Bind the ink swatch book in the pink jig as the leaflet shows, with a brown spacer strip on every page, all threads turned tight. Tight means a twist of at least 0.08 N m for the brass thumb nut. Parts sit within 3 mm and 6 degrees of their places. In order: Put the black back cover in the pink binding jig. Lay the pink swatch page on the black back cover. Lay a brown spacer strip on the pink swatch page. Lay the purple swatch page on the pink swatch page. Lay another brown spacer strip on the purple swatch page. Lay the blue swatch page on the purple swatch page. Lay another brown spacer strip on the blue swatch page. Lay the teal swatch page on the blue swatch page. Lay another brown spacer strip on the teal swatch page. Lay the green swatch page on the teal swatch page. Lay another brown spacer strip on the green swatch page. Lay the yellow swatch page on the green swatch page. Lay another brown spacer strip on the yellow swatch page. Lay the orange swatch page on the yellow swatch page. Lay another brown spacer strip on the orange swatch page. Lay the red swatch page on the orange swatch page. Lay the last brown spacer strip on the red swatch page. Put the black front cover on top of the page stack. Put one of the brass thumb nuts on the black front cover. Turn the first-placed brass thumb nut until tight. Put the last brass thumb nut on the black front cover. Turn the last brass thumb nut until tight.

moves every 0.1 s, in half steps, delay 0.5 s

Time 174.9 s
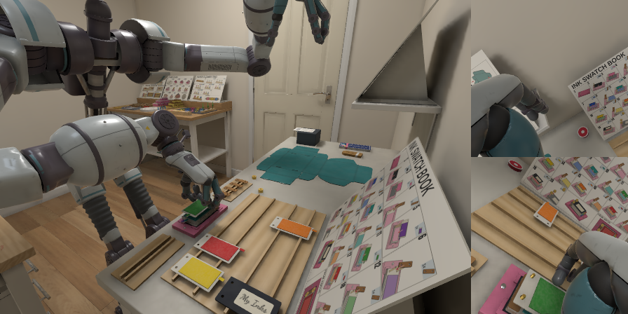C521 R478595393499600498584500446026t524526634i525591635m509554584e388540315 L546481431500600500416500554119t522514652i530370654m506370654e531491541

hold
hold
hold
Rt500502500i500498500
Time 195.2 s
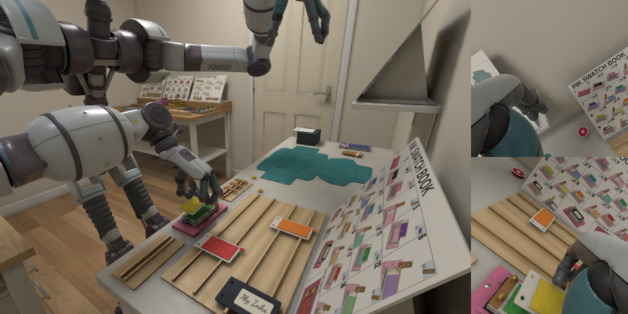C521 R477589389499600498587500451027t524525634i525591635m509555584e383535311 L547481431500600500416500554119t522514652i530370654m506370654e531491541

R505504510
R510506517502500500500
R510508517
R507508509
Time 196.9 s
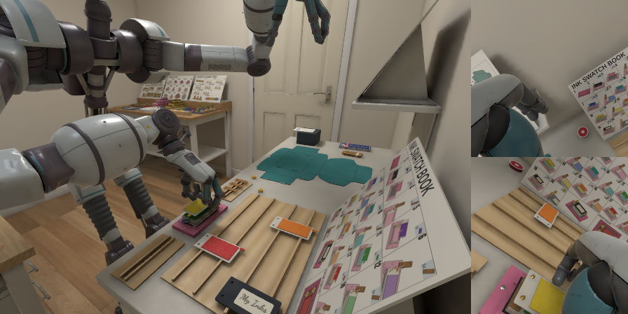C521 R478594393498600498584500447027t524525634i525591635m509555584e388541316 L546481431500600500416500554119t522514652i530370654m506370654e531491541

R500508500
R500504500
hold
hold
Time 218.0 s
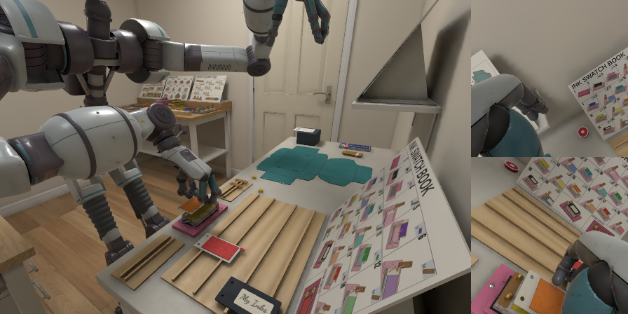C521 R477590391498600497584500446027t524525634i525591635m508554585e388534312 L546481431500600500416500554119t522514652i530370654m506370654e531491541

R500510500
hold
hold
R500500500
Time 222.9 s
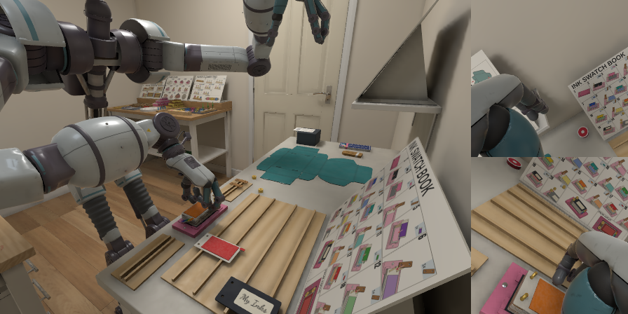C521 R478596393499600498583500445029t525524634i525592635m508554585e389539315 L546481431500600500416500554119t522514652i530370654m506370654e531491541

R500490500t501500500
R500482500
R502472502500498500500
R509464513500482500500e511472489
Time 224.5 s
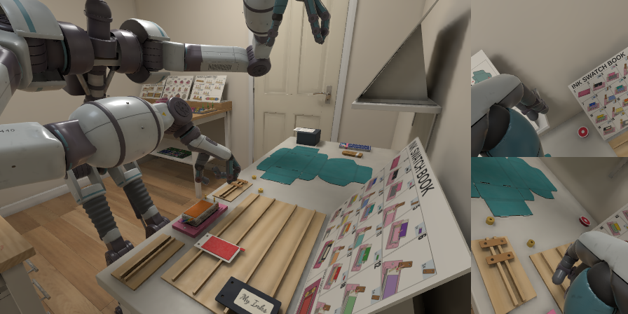C521 R491586414500600497600500507034t524521638i524596639m508554592e404528315 L547481431500600500416500554119t522514652i530370654m506370654e531491541

R524536540504454500500
R512538521504464500500
R507532507504476500500
R502520502502488500500
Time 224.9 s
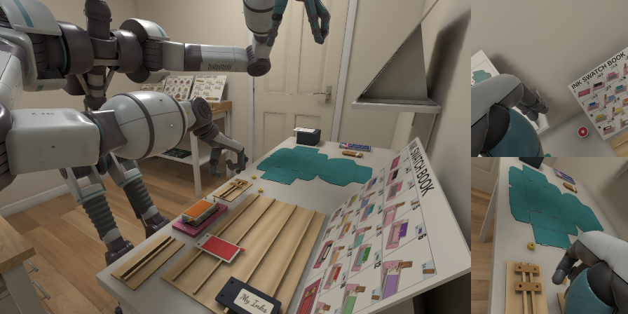C521 R499587429500600498587501549034t524521638i524596639m508554592e417522319 L546482431500600500416500554119t522514652i530370654m506370654e531491541

hold
hold
R500504498t500502497i500498497
R500508496502500502500t501505495i501495496
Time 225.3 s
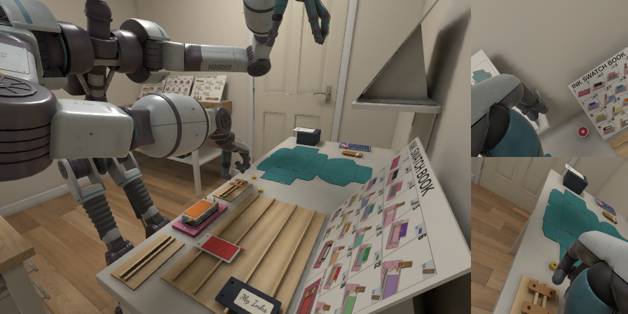C521 R505593438500600499566501575034t524521638i524596639m508554592e428518324 L547482431500600500416500554119t522514652i530370654m506370654e531491541

R500508496i501495496
R500508498t500504497i500496498
R500508500t500502499i500496499
R500510500i501495500
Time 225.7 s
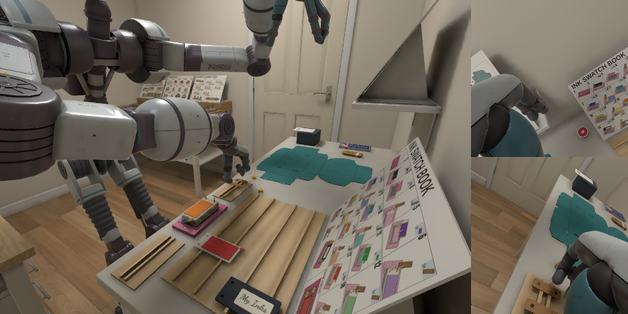C521 R505596439501600500562500579034t524521638i524596639m508554592e428518325 L546481431500600500416500554119t522514652i530370654m506370654e531491541

R500508500t500502500
R500508500t500505500i501496500
R500508500i500495500
R500508500t500504500
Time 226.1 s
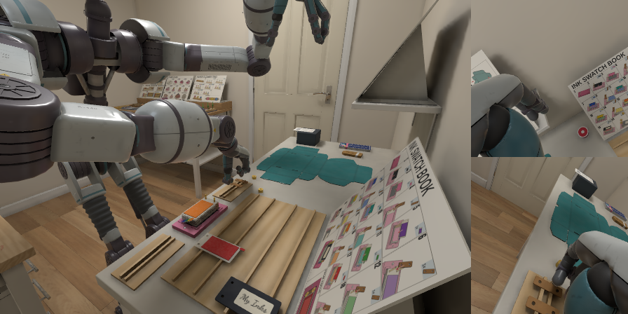C521 R505597438500600501562500579026t524526633i525590635m508554592e428518325 L546482431500600500416500554119t522514652i530370654m506370654e531491541

R502508500t500503500i500496500
R502508500t500503500i501495500
R500508500t500503500
R500506500t500503500i501496500e504496502
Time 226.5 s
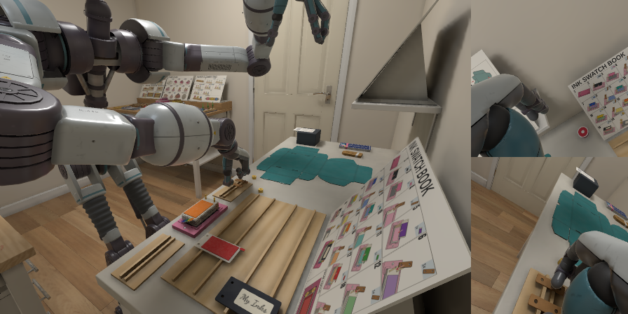C521 R505599438500600501562500579021t524528633i526585635m508554592e427520325 L546481431500600500416500554119t522514652i530370654m506370654e531491541

R500506500t500503500i500496500
R500506500t500503500i500496500
Rt500504500i500496500
Rt500504500i501496500
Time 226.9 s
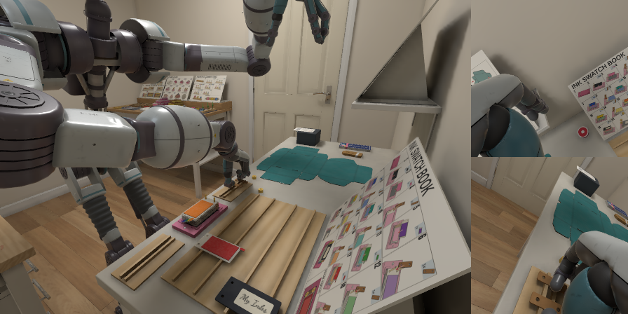C521 R505601438500600501562500579013t524533633i526580635m508554592e427521325 L546481431500600500416500554119t522514652i530370654m506370654e531491541

Rt500504500i501496500
R500498500t500504500i501496500
R500496500t500500499i499500500
R500494500t500502498i500498498m500500499
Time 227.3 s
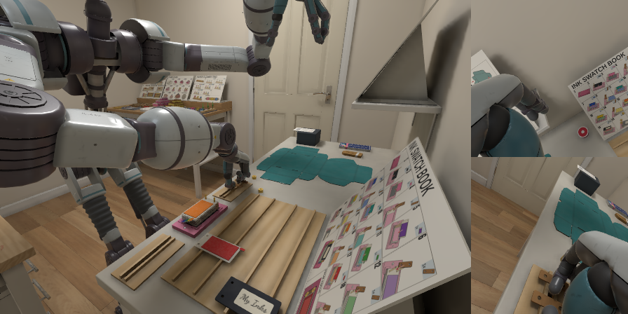C521 R505602438500600501562500579007t524537633i527574635m508554592e428521325 L546481431500600500416500554119t522514652i530370654m506370654e531491541

R500490500t500504497i500496497m500500496
R500484500t501505498
R499468494i501495498m500500496
R495452486t501506498i501494498m500500496
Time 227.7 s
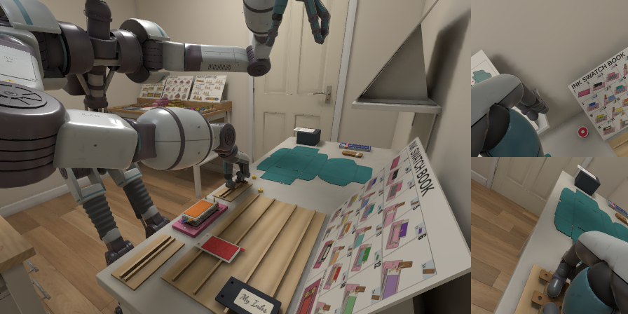C521 R505602438500600501562500579002t524540634i528571636m508554592e428521325 L546481431500600500416500554119t522514652i530370654m506370654e531491541

R484444461m500500496
R474450436500498500500t501507498m500500496e455450454
R467468415
R465486405t501507497m500500496
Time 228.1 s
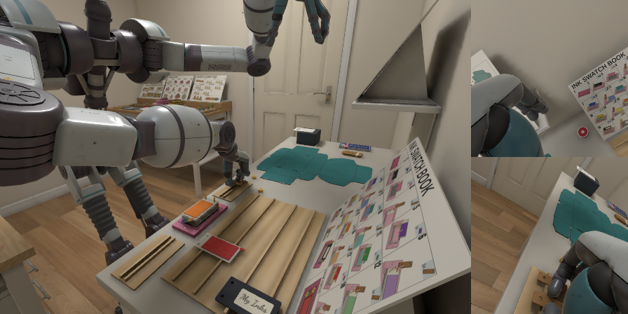C521 R505600438500600500562500579002t524540633i527571635m508554589e428520325 L546482431500600500416500554119t522514652i530370654m506370654e531491541

R465498407
R468500417m500501497e430476463
R471502429498500502500
R478504440
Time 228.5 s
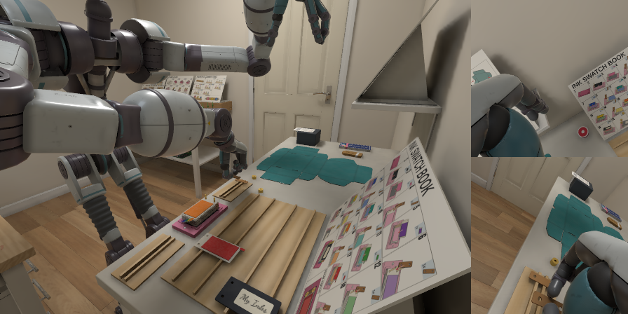C521 R502590431500600500562499579002t524540634i527570636m508554584e422512319 L547482431500600499416500554119t522514652i530370654m506370654e531491541

R484510457
R489512473m500501499
R494510484
hold
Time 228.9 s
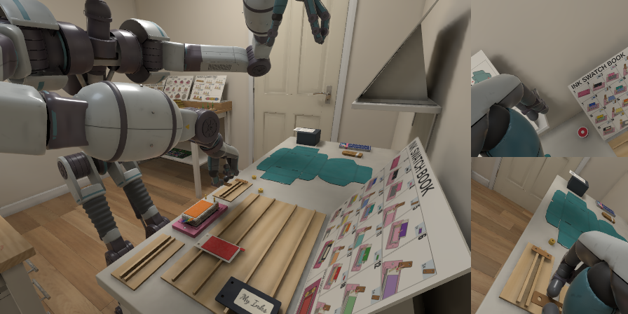C521 R494588412500600501561499579002t524540634i527570636m508555580e406507309 L546481431500600500416500554119t522514652i530370654m506370654e531491541

hold
R500500500
hold
hold
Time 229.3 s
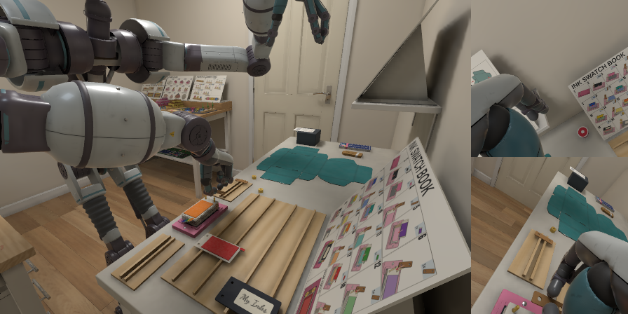C521 R490589402500600500561500579003t524540634i527570636m508556579e397505305 L546481431500600500416500554119t522514652i530370654m506370654e531491541

R482502504498500500500
R467504507
R468508505
R482506504e492498497
R494506503498500500500
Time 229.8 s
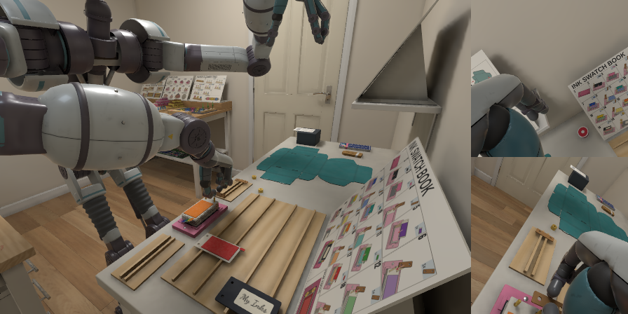C521 R490590401500600500561500579003t524540634i527570636m508556579e397505305 L546481431500600500416500554119t522514652i530370654m506370654e531491541

R500506500
R500508500500500500500
R500508500
hold
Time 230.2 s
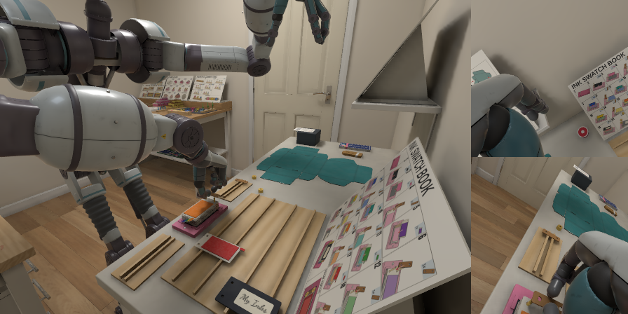C521 R485591402500600499561501579003t524540634i527570636m508556579e394506304 L546482431500600500416500554119t522514652i530370654m506370654e531491541

hold
hold
hold
R500502500
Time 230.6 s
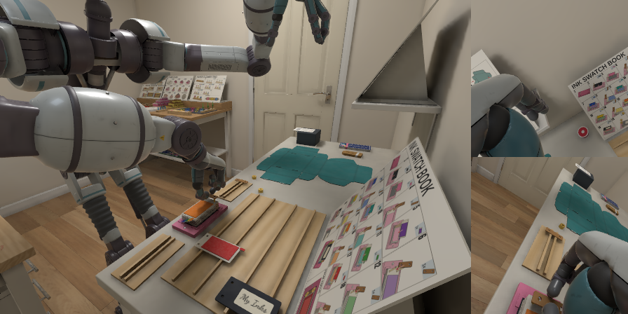C521 R485592402500600498561502579003t524540634i527570636m508556579e394506304 L547482431500600500416500554119t522514652i530370654m506370654e531491541

R500504500
R502504500
hold
R502502502
R500502502
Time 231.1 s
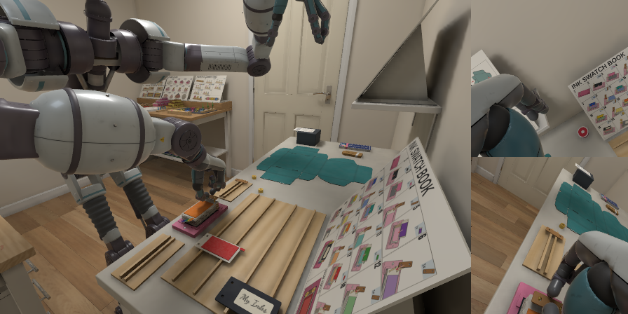C521 R485593402500600498561501579003t524540634i527570636m508556579e394506304 L547482431500600500416500554119t522514652i530370654m506370654e531491541

hold
R500504498
R500506498
R500506500
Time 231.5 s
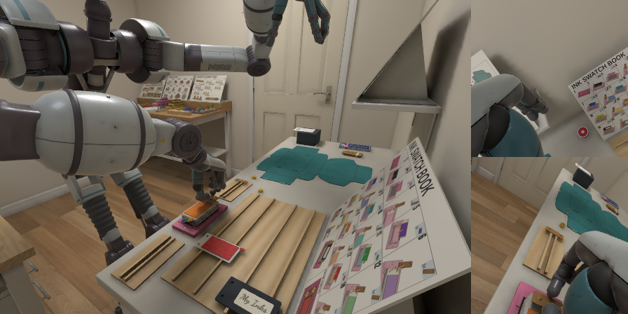C521 R485593402500600498561501579003t524540634i527570636m508556579e394507304 L546481431500600500416500554119t522514652i530370654m506370654e531491541

hold
hold
R500508500500502502500
R498514498
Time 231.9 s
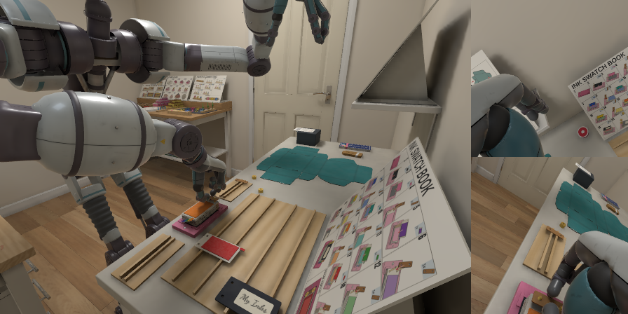C521 R485594402500600498561501579003t524540634i527570636m508556579e394507305 L546481431500600500416500554119t522514652i530370654m506370654e531491541

R498514498
Rt500504499
Rt500502500i500497499m500499502
Rm500499503
Ri500498499
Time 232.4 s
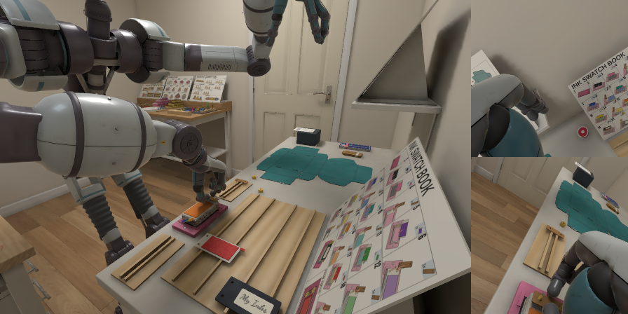C521 R485595402499600499562502578002t524540633i527570635m508556579e394507305 L546481431500600500416500554119t522514652i530370654m506370654e531491541

Rt500500499i500499500m500501499
Rt500499500i500500499m500500498
R500500500i500501500m500500498
Rt500498500m500500499
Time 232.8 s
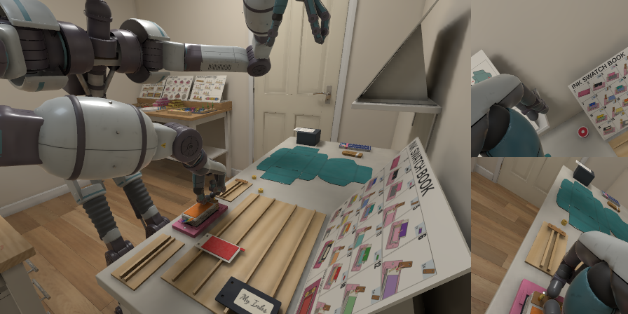C521 R485596402499600499562502578000t524544632i527569635m508556580e394508305 L546481431500600500416500554119t522514652i530370654m506370654e531491541

Ri500502500
Rt500496500i499504500
Rt500493501i499509500m500499504
Rt500490502i498511500m500499508
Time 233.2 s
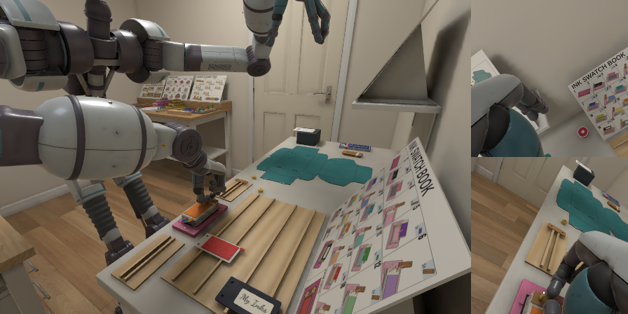C521 R485596402499600498562502578000t524544632i527569635m508556580e394508305 L546482431500600500416500554119t522514652i530370654m506370654e531491541

Rt500489502i498512500m500498509
Rt500490501i498512500m500500507
Rt499488504i499511501m500500506
Rt498484510i498510505
